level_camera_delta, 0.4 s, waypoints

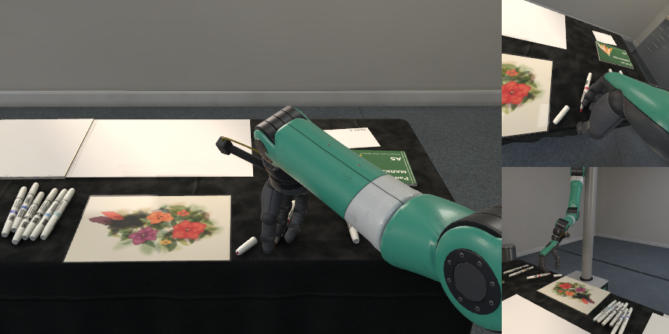R 48 612 793, -17 98 -11, 46 18 87, 41, tips 21 28 153, 30 90 155, 6 88 155. Camera 1388, 0 51 86, 100 0 0

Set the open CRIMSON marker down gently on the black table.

R502498500499500500504t500500500i499508501m501500500
